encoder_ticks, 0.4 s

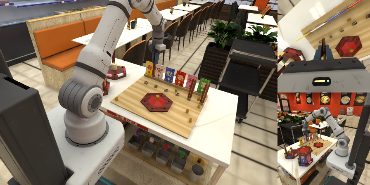R joints 1 38 85 0 57 27, 666 -14 1077, 0 -1 -100, -47 -88 1, 13. Torso joints 606. Base. Camera -255 -366 1528, 73 36 -58, 48 -88 6
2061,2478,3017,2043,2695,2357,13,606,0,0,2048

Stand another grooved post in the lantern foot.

1947,2518,2943,2048,2727,2032,6,606,0,0,2048
